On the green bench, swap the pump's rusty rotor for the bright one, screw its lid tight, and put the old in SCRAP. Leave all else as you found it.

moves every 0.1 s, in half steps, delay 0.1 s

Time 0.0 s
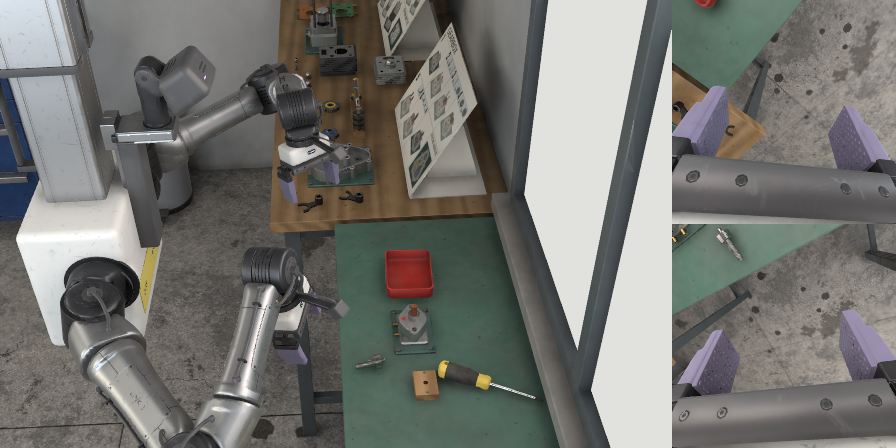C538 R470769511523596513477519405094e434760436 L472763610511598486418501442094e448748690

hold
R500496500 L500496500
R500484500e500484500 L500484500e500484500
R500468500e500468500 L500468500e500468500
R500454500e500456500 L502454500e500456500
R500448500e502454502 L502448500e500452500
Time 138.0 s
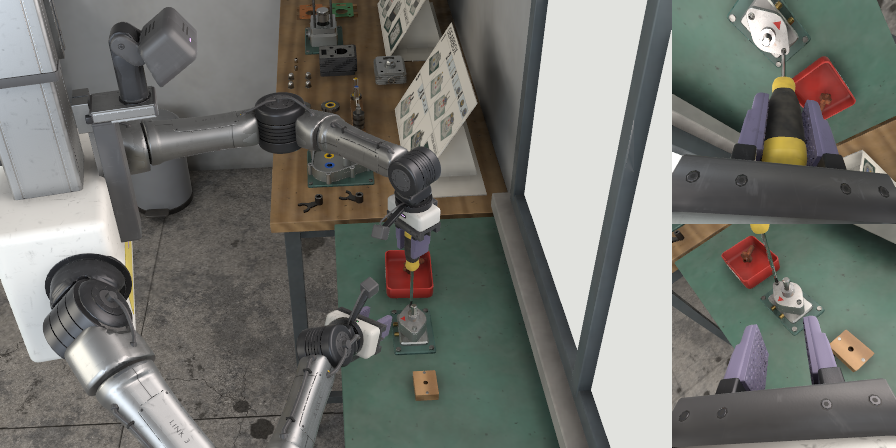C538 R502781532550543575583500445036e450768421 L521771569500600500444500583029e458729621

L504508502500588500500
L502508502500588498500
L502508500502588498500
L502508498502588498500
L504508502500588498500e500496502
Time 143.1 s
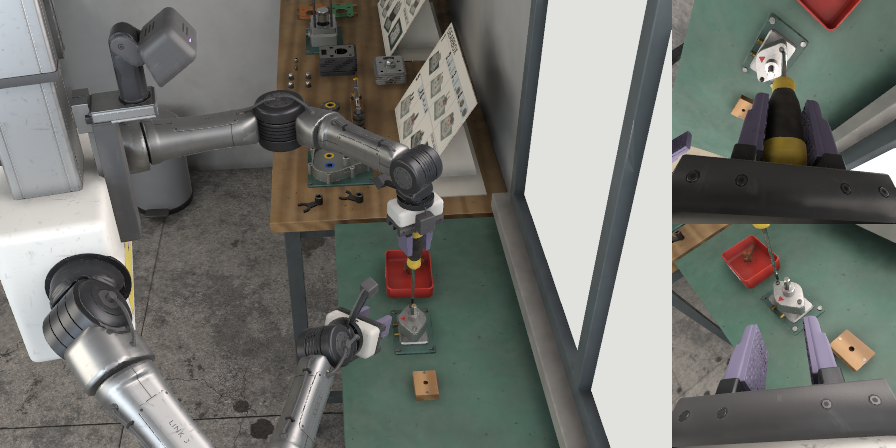C538 R502781532550543575583500445036e450768421 L522770569500600500579500561029e458727620

L500498502500384500500
L498500502500384500500e500502502
L496502504498384500500
L496500504498384500500e502498504
L500500502500382502500
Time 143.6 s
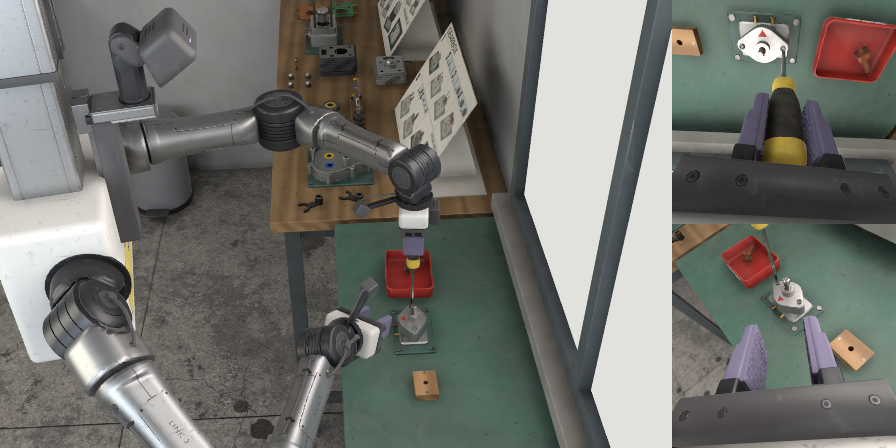C538 R502781532550543575583500445036e450768421 L521770570500600500499500600029e458727621

L498498498500384500500
L498500498500384500500e498498502
L496500500500384500500
L498498498500384500500
L498500498500384500500e498502502
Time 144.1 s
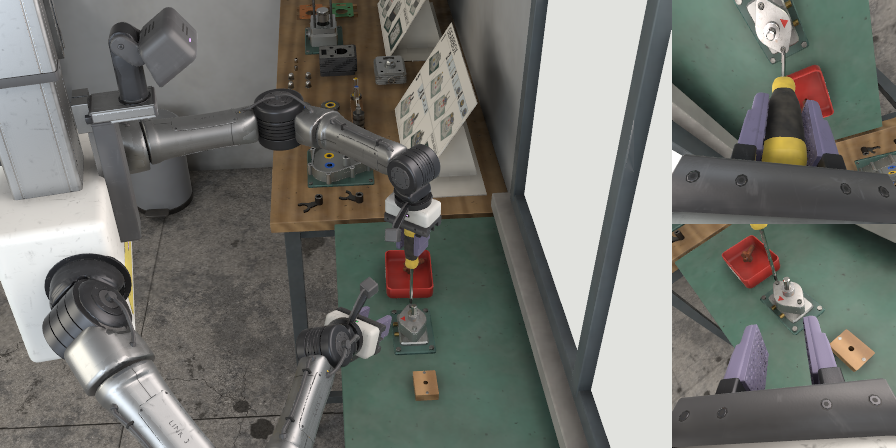C538 R502781532550543575583500445036e450768421 L521770569500600500413500550029e458727621

L498500500498390500500
L500500502498430500500
L500498500500472500500
hold
hold
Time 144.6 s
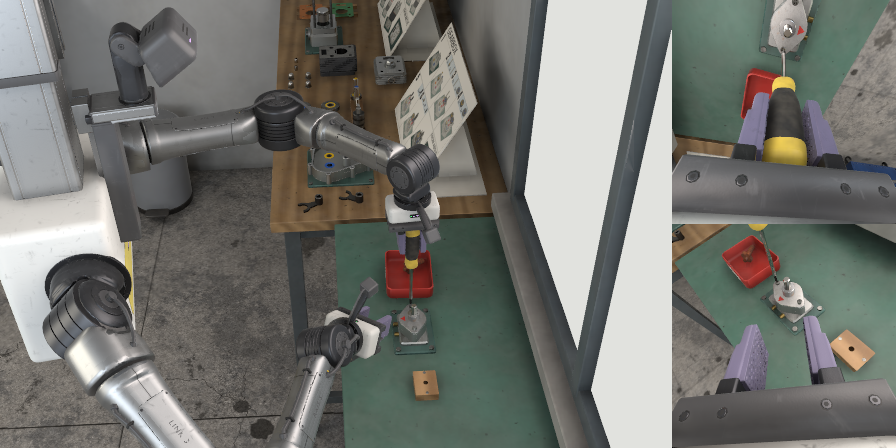C538 R502781532550543575583500445036e450768421 L520770569500600500401500490029e458728622

L500500500500500500500
hold
L500502500
L500510500
L500518500500506500500
L500514500500534500500
L500510502500566500500e500500502
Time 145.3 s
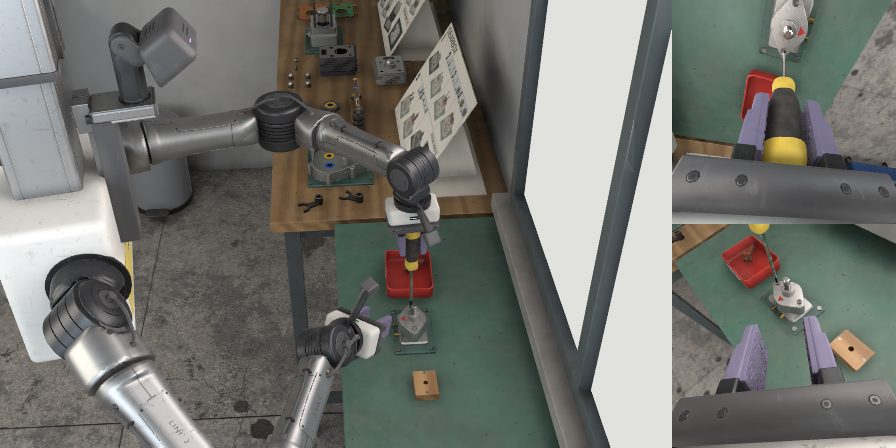C538 R502781532550543575583500445036e450768421 L520771569500600500400500494029e458728622

L500510502500584500500e500496502
L500508502500582500500
L500508500502564500500
L500508500502544500500
L500508500502534500500
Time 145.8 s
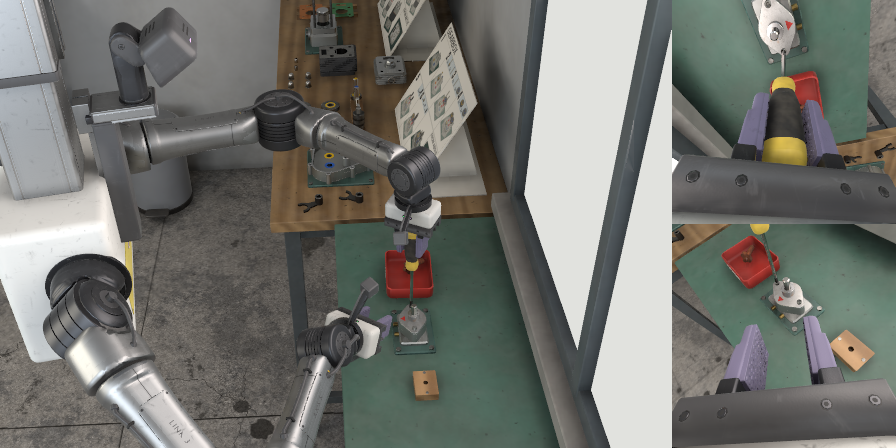C538 R502781532550543575583500445036e450768421 L521772569500600500415500553029e458728621

L500508502500530500500
L502508502500528500500
L498508502500532498500
L500508500502552498500
L500508500502574498500e500500500
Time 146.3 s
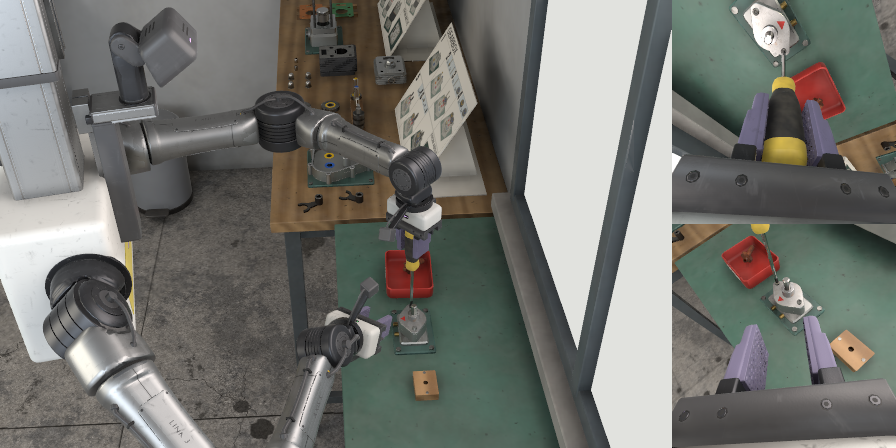C538 R502781532550543575583500445036e450768421 L521772569500600499434500575029e458728622

L504508500502586500500e500498498
L504508502500588500500
L502508502500588498500
L502508502500588498500
L504508502500588498500e500500500
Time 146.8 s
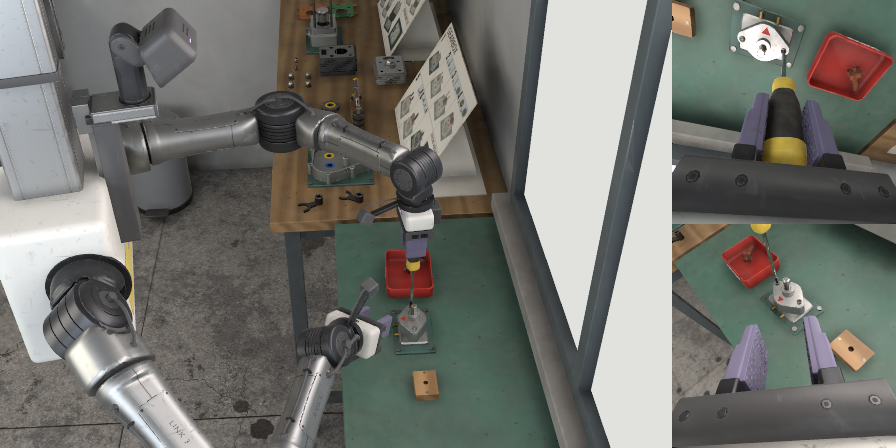C538 R502781532550543575583500445036e450768421 L521772569499600499502501600029e458728621

L504508498502588498500e500498498
L500508498502588496500e500498500
L500508500500584496500e500502504
L500508500500564496500
L504508500500544498500
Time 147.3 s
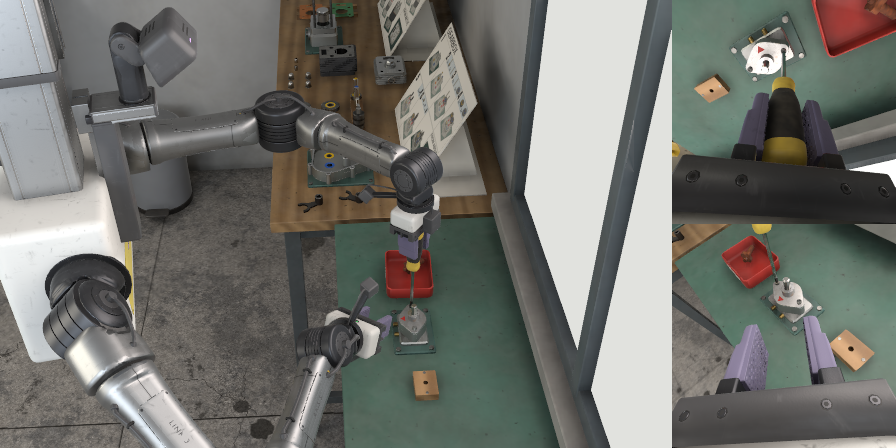C538 R502781532550543575583500445036e450768421 L521772569499600499565501576029e458727620

L504508498502532498500
L504508500500530498500
L500508500500530496500
L500508500500532496500
L500508500500552496500
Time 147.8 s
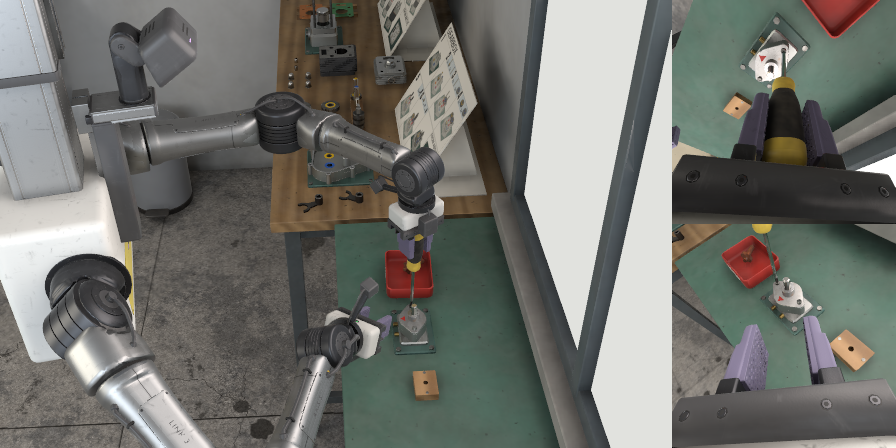C538 R502781532550543575583500445036e450768421 L522772569498600500586502551029e458728620

L500508498500574496500
L500508498500584496500e500500504
L500508498500586496500e502498500
L502508496500588498500e500500502
L502508496500590498500e500502502
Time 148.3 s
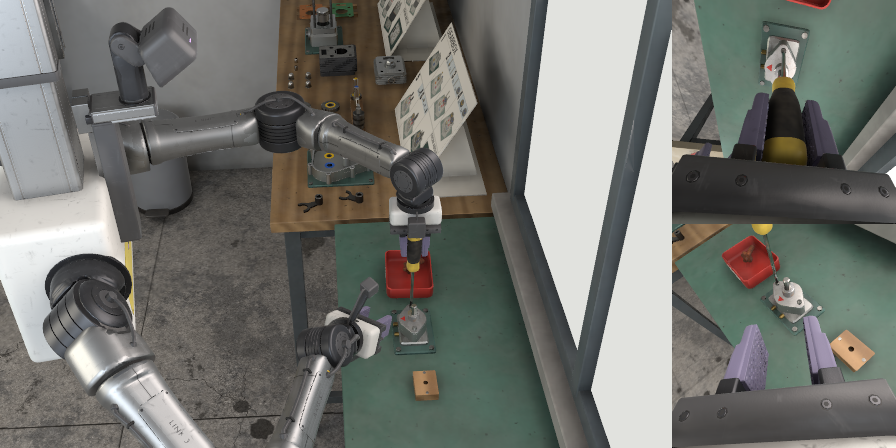C538 R502781532550543575583500445036e450768421 L521772569499600500600501493029e458727620

L500508500498588496500e499504506
L498508500498584496500e497504508
L498508500498564496500e501504506
L502508496500544498500
L502508496500532498500
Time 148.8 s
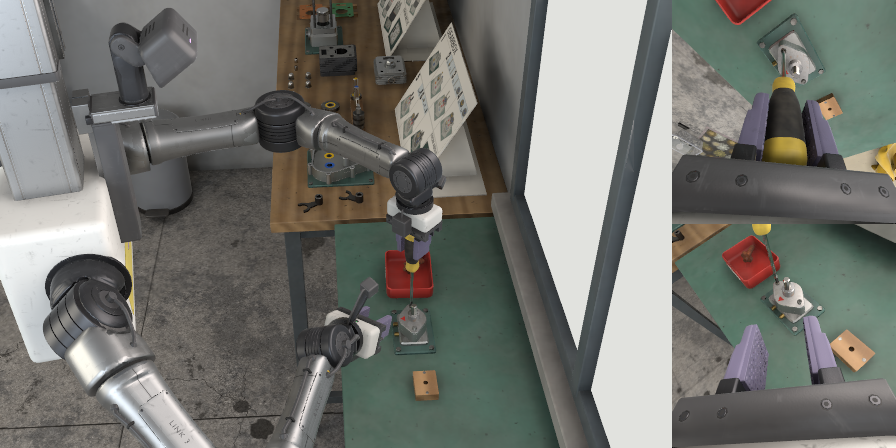C538 R502781532550543575583500445036e450768421 L521772569499600500571501429029e458727620

L502508500498530498500
L498508498498530496500
L500508498498534498500
L500508498498552498500
L500508498498572498500
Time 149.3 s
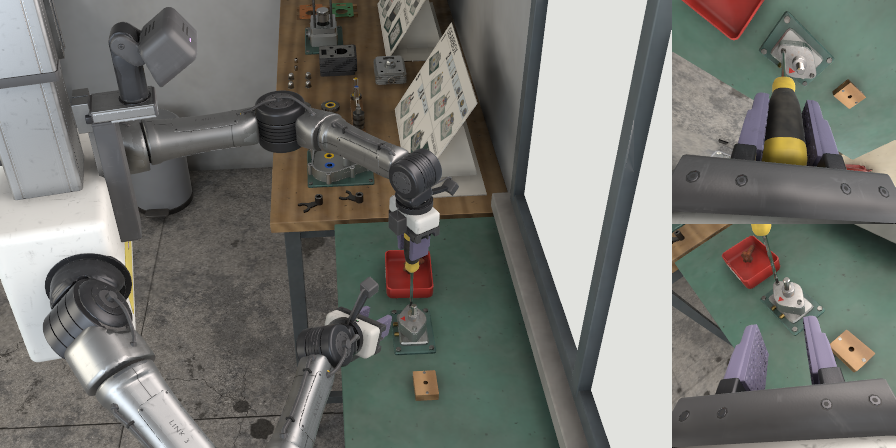C538 R502781532550543575583500445036e450768421 L521772568499600501548501412029e458727620

L498508498498586498500e497502508
L498508498498582498500e499500506
L498508498498554498500e497500506
hold
hold
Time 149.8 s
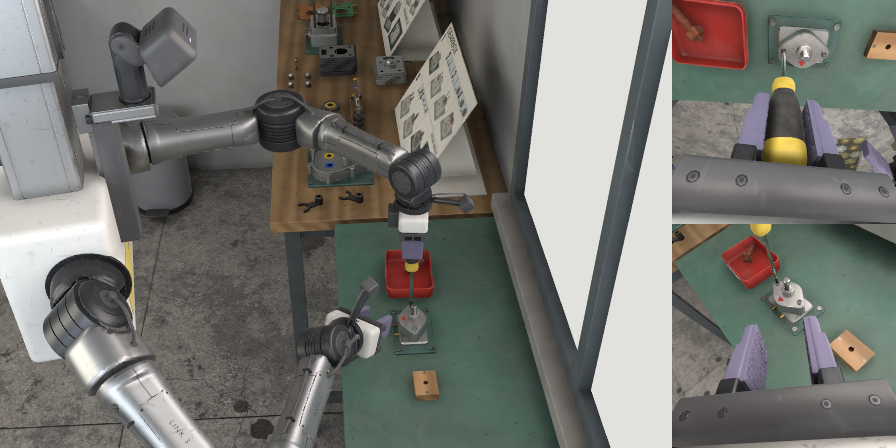C538 R502781532550543575583500445036e450768421 L521772568499600501489501401029e458727620

hold
L500498498
L502490498498494500500
L502488498498456500500
L504494500498412500500
L504500500500388500500e498498500
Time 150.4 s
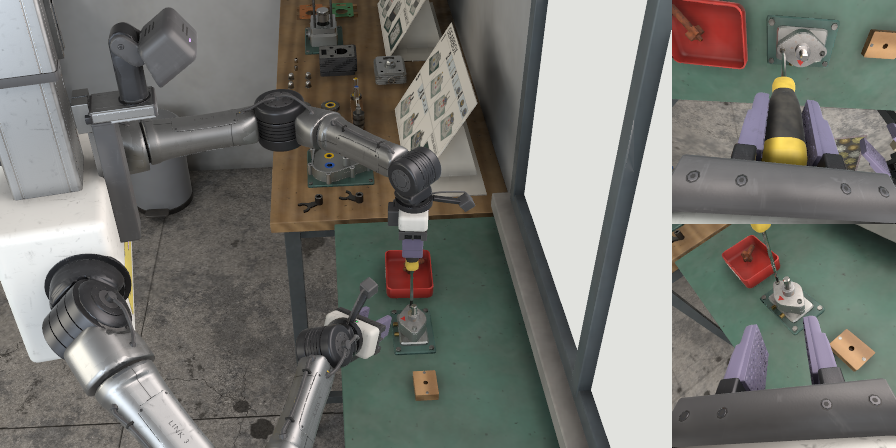C538 R502781532550543575583500445036e450768421 L521770568500600500498500400029e458726620

L502500500500390500500
L502498500500414500500
L500500500500442500500
L500500502500458500500
L500500500500462500500
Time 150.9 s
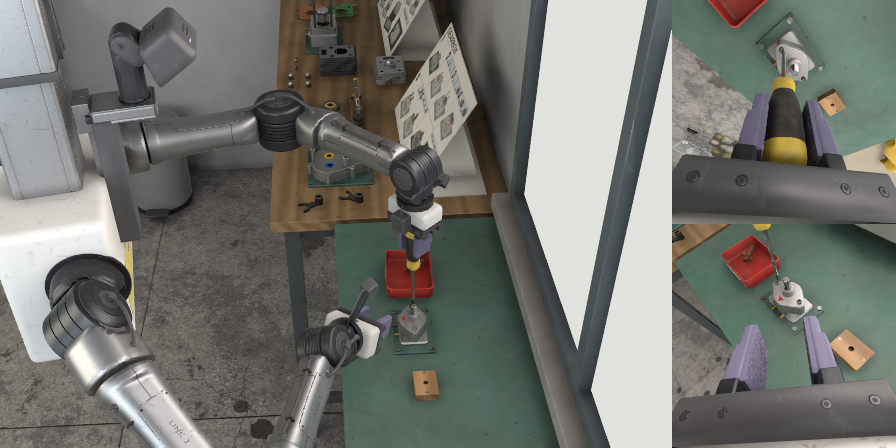C538 R502781532550543575583500445036e450768421 L521770568500600500571500430029e458727620

L502500500500462500500
L502500500500458500500e502494496
L500500502500432500500
L500498502500404500500
L500500502500388500500
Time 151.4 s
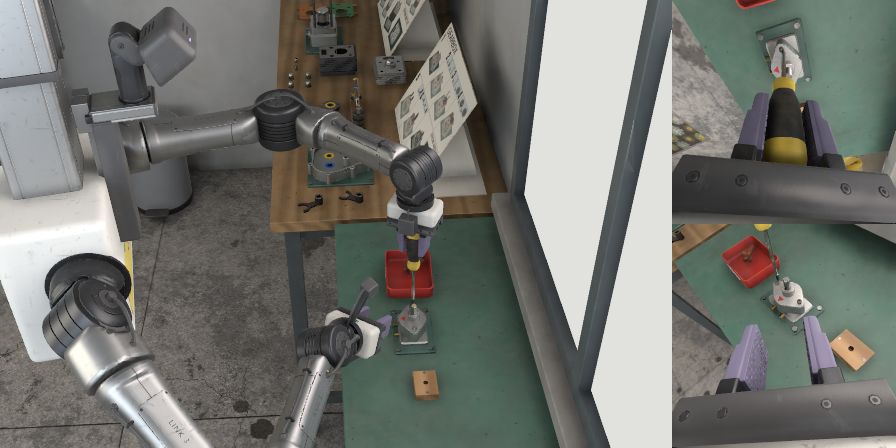C538 R502781532550543575583500445036e450768421 L522770568500600500594500465029e458726620

Re502500500 L502500502500384500500e500496500
L500500502500384500500
L500498502500384500500
L502498504498384502500e498498504
L498500504498388500500
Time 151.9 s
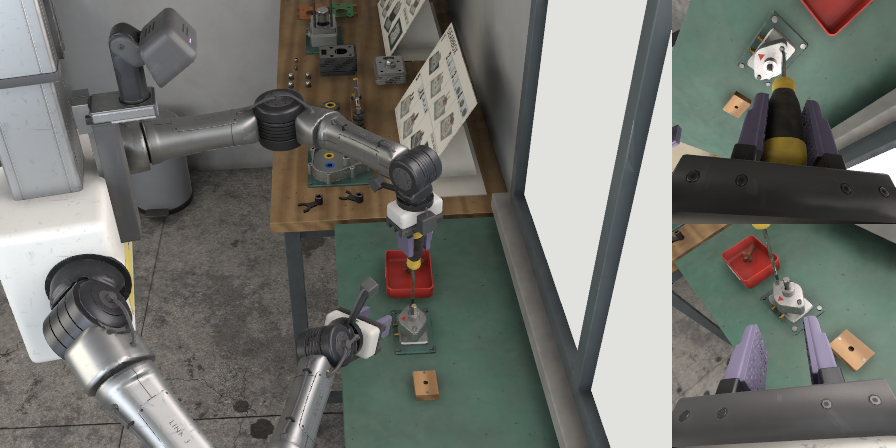C538 R502781532550543575583500445036e450768421 L522770569500600500572500569029e458726620

L500500502500414500500
L498502502500444500500
L500500500500458500500
L500498500500462500500
L498498500500462500500
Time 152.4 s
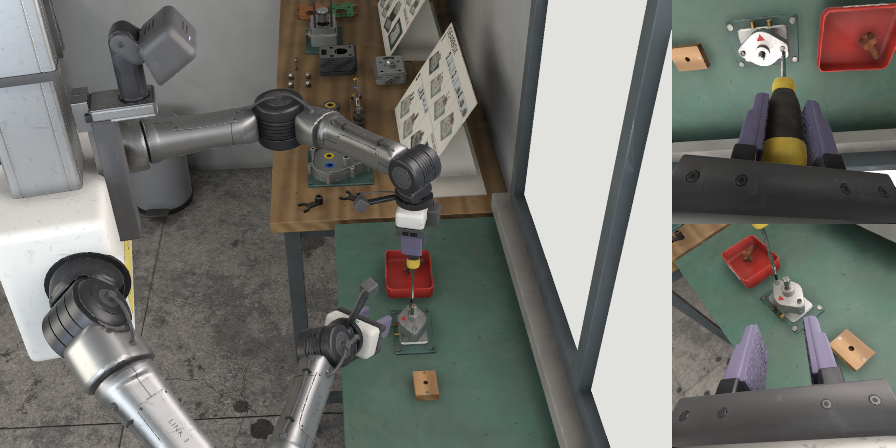C538 R502781532550543575583500445036e450767421 L521770570500600500522500598029e458727621

L498498500500456500500e498496500
L498500500500430500500
L500500498500404500500e498496500
L498500502498388500500
L498498502498386500500
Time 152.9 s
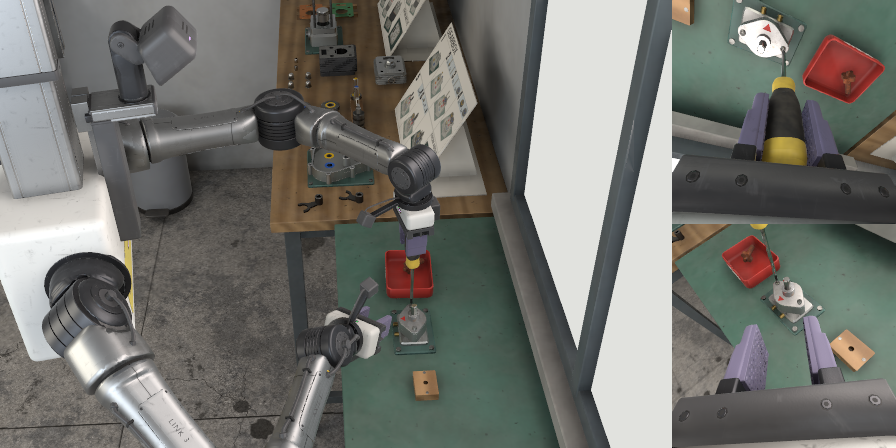C538 R502781532550543575583500445036e450767421 L521770569500600500468500595029e458726621

Re502500500 L500500500500384502500e500498502
L498500496500384502500
L498498496500384500500
L498500498500392500500e500500500
L498500500500428500500
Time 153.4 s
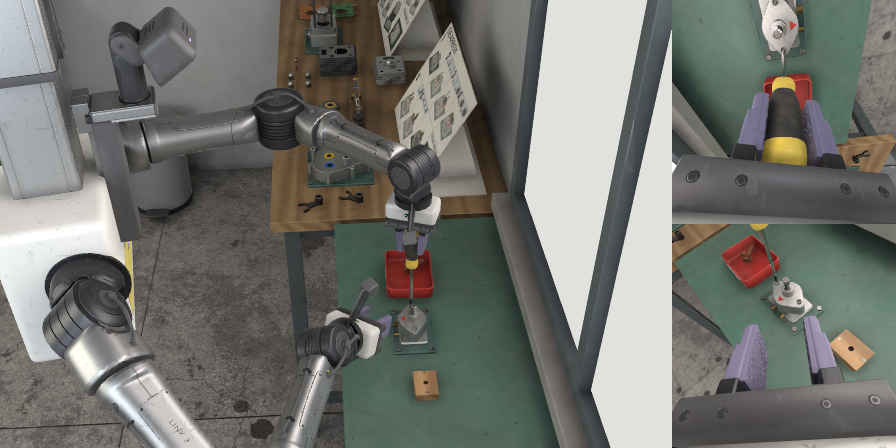C538 R502781532550543575583500445036e450767421 L520770569500600500401500512029e458727621

L500500500
hold
L500500500500500500500
hold
hold
L500510500
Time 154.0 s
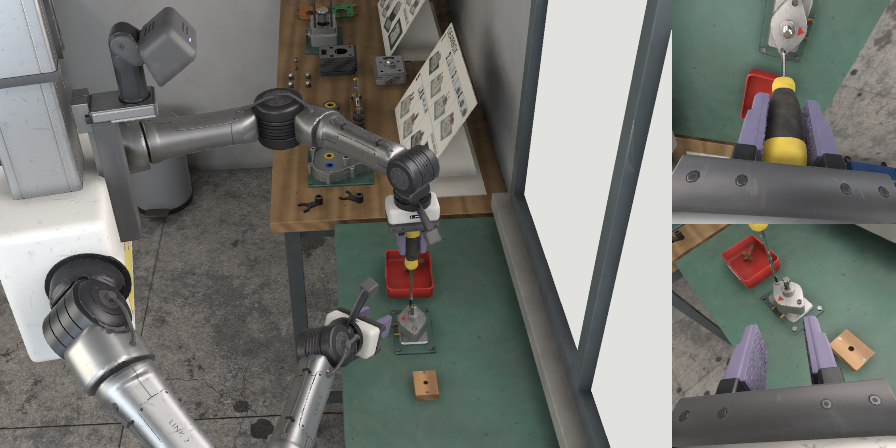C538 R502781532550543575583500445036e450768421 L520770569500600500401500490029e458726622

L500518500500506500500
L500516502500534500500
L500510502500566500500
L502510502500584500500e500502502
L502508502500586500500e500500500
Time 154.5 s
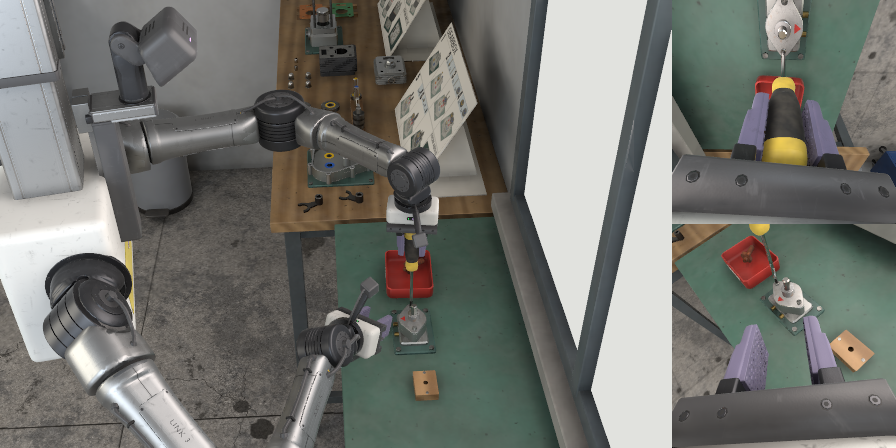C538 R502781532550543575583500445036e450768421 L521772569500600499402500520029e458728622

L500508500502588498500
L500508500502588498500
L502508502500588498500
L504508502500588500500e500502502
L502508502500588498500e500498500
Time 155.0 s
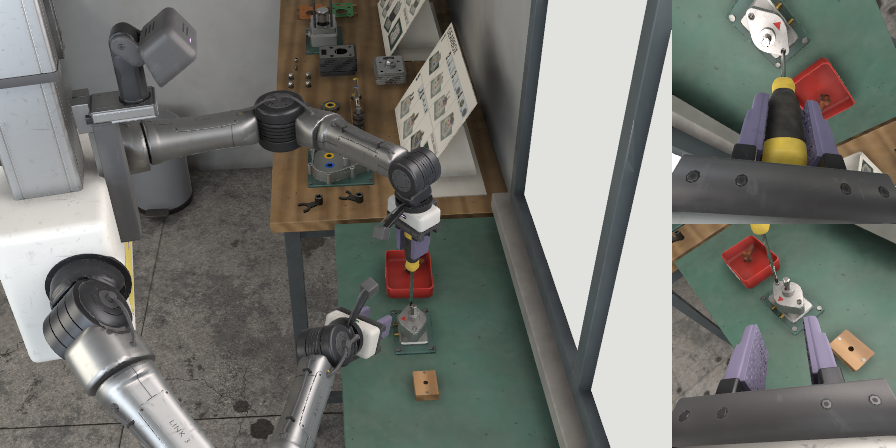C538 R502781532550543575583500445036e450768421 L521772569499600499444500583029e458728621

L502508502500588498500e500498500
L504508502500588498500
L504508498502588498500
L500508498502588496500
L500508500500588496500
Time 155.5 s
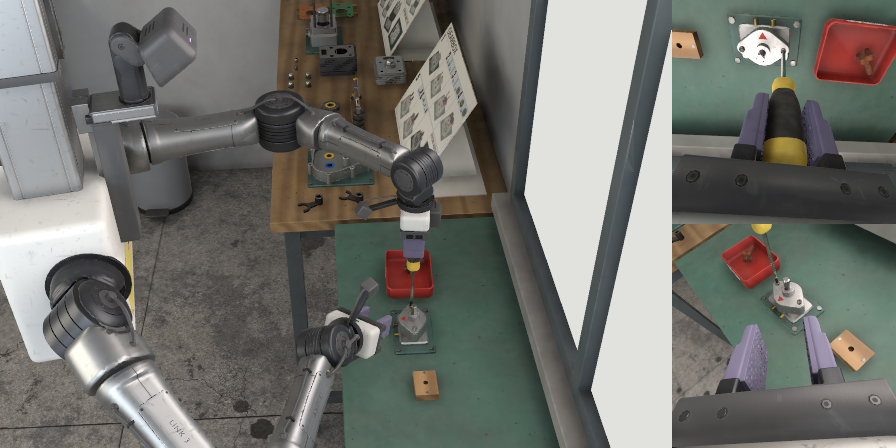C538 R502781532550543575583500445036e450768421 L521772569499600500525500597029e458727620

L502508500500588498500e500500504
L502508500500588498500e502498498
L504508500500588498500e500500500
L502508498500588498500e498504500
L500508498500588496500e500504502
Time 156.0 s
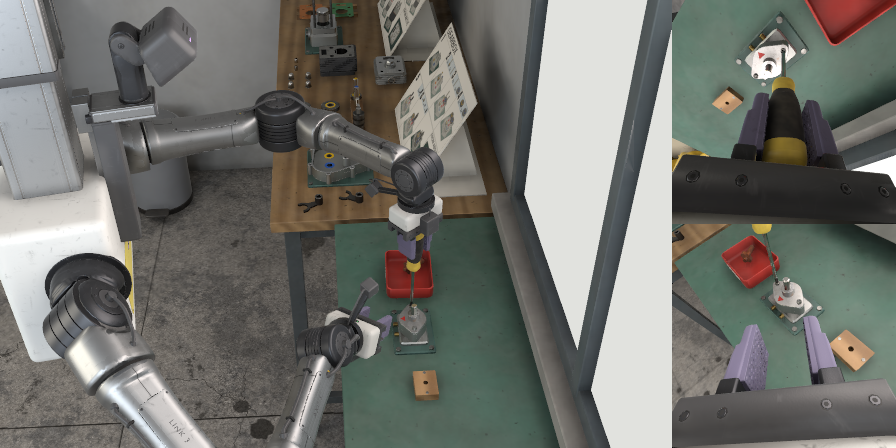C538 R502781532550543575583500445036e450768421 L522772569498600499586502552029e458727620

L500508498500588496500e500504502
L500508498500588496500e500502502
L500508498500588496500e502502500
L498508498500588496500e500502504
L502508496500588498500e498502500
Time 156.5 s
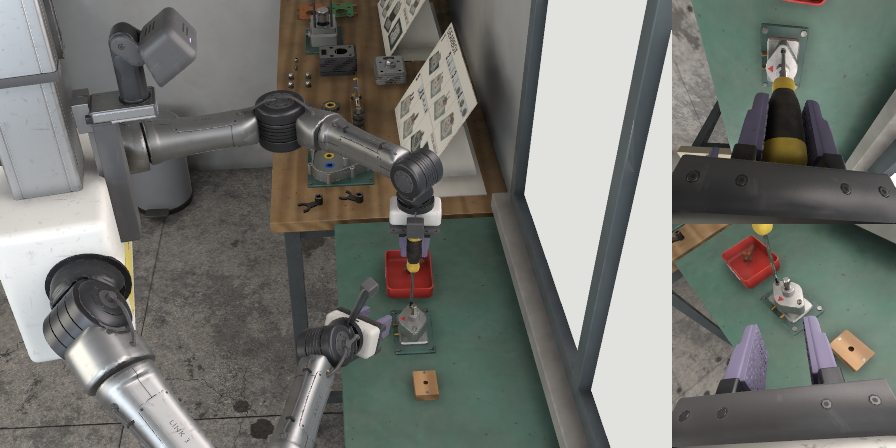C538 R502781532550543575583500445036e450768421 L521772569499600500597501477029e458727620

L500508496500588498500
L500508500498588498500
L498508500498588496500
L500508498498588498500
L500508496500588498500e500500502
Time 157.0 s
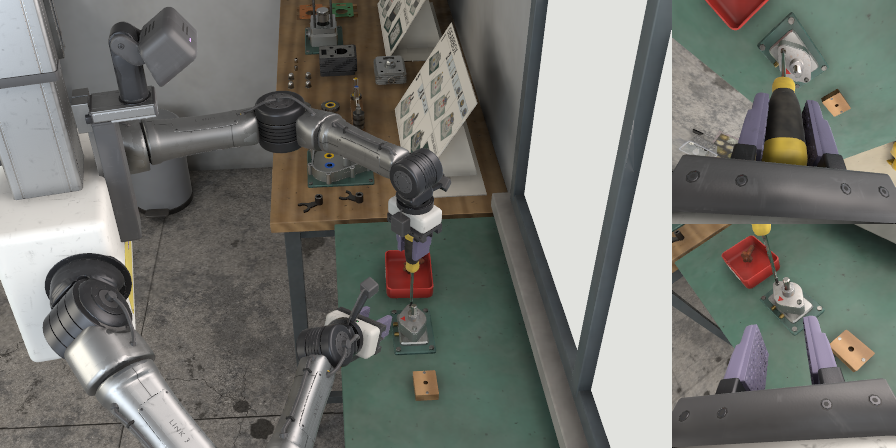C538 R502781532550543575583500445036e450768421 L521772569499600500560501420029e458727620

L500508500498588498500e499500506
L496508500498590496500e497502512
L498508500498584498500e497506506
L498508496500554498500e500504504
Le500502504
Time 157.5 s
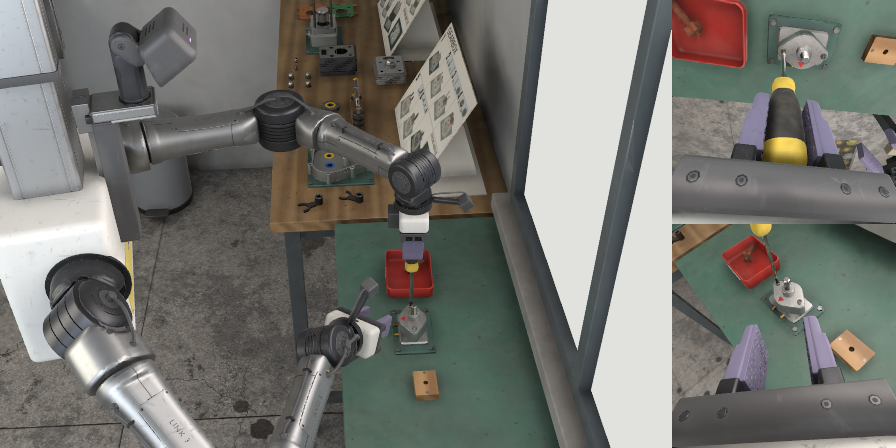C538 R502781532550543575583500445036e450768421 L521772568499600501488500401029e458727620

L498506500498504498500
hold
L500506500
hold
L500498498
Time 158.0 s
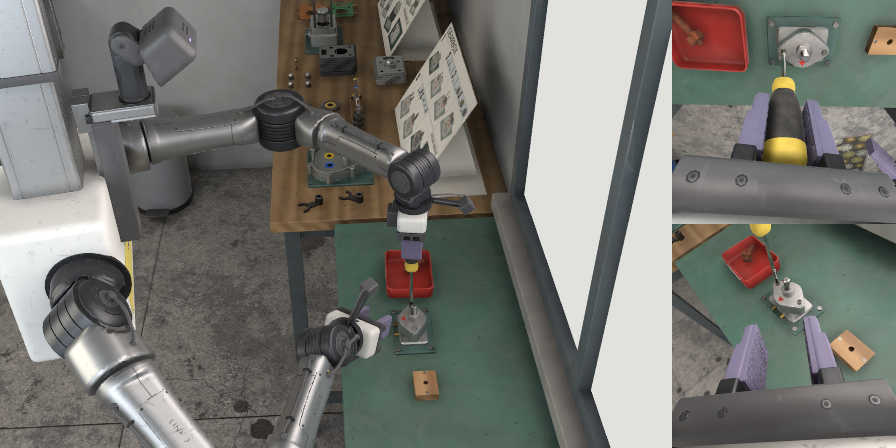C538 R502781532550543575583500445036e450768421 L521772569500600500486500401029e458727621

L502490496500494500500
L502488500498454500500
L504492498498412500500
Re500500498 L504500500500390500500e500496500
L502500500500384500500
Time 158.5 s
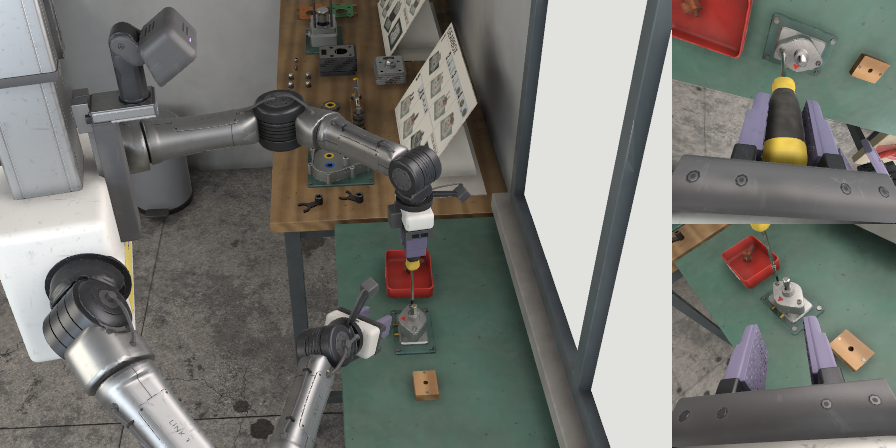C538 R502781532550543575583500445036e450768421 L521771568500600500536500407029e458727620

L502498500500384500500
L500498500500384500500e500500500
Re498506502 L500500502500384500500
L502500502500384500500
L504500504500384502500e498496500
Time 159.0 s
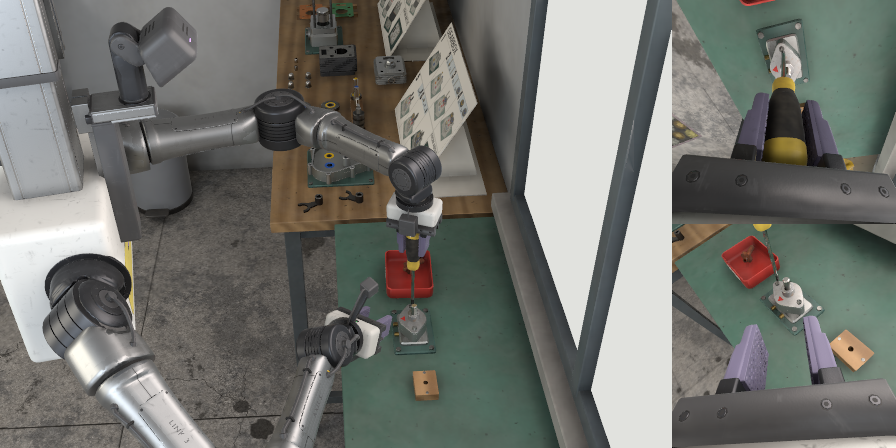C538 R502781532550543575583500445036e450768421 L521770568501600500596499473029e458726620

L504500502500384502500
L502500502500384500500
L498502502500384500500e500500502
L498500502500384500500
L498498502500384500500
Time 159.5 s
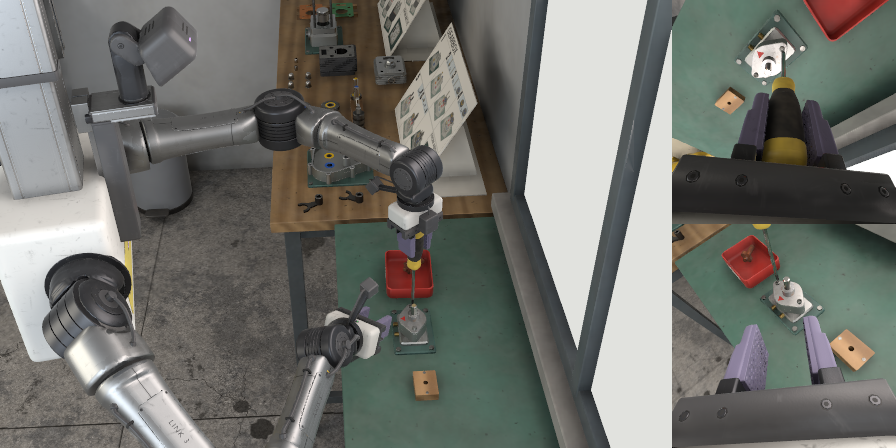C538 R502782532550543575583500445036e450768421 L522771569500600500573500569029e458726620

L498496502500384500500e497496506
L498500502500384500500
L498500504498382500500
L496502502498384500500e500498504
L498498500500384500500
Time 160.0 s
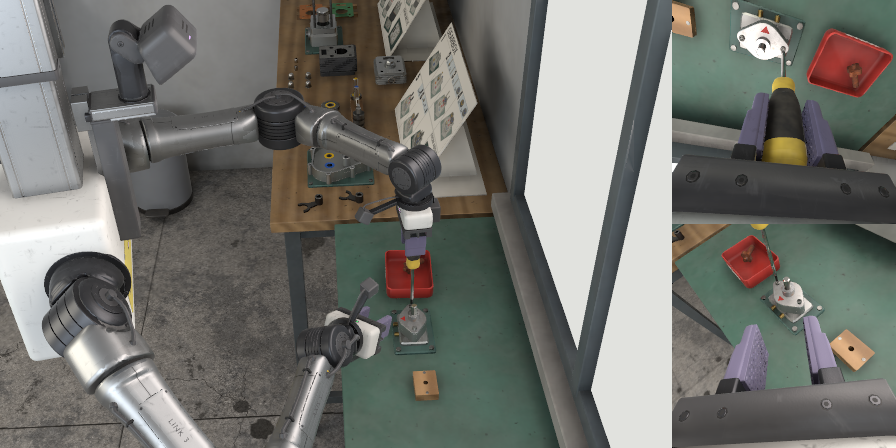C538 R502781532550543575583500445036e450768421 L521771570500600500478500598029e458726621

L496498498500384500500
L498498498500384500500
L498502498500384500500e500500500
L498500496500384500500
L498498500498392500500
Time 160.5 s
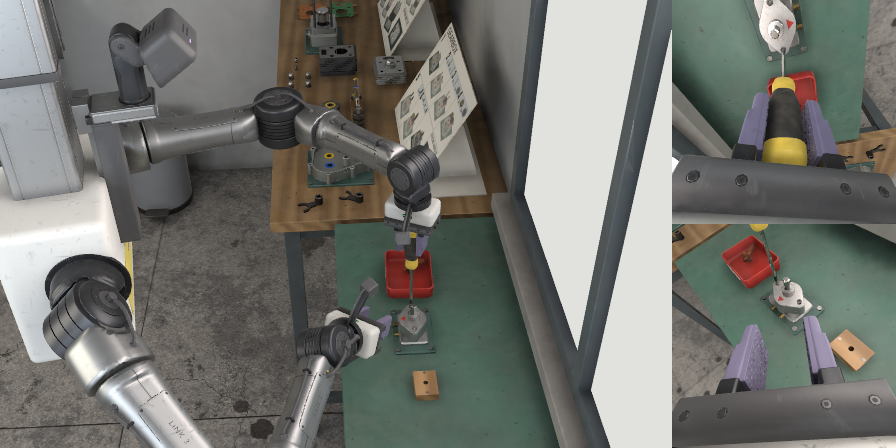C538 R502781532550543575583500445036e450768421 L520770569500600500405500532029e458726622

Re502500500 L498500502498430500500e500498502
L500500500500470500500
hold
hold
hold
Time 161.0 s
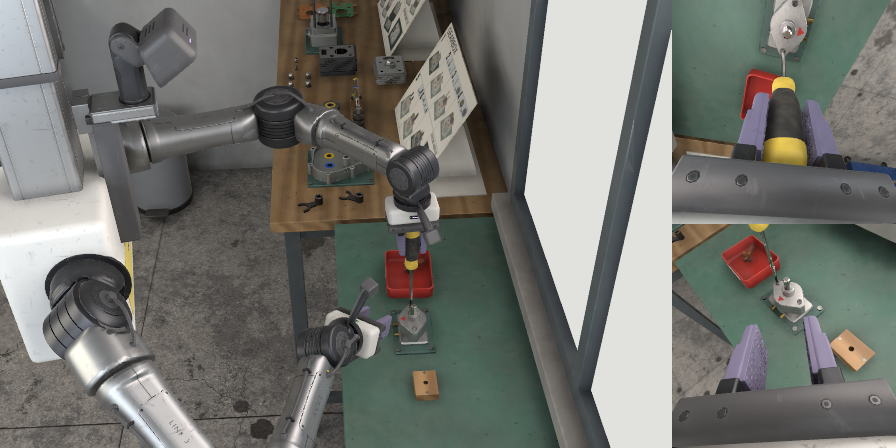C538 R502781532550543575583500445036e450768421 L520771569500600500401500490029e458725622

hold
L500510502
L500518500500506500500
L500516502500534500500
L500510502500566500500
L500510502500584500500
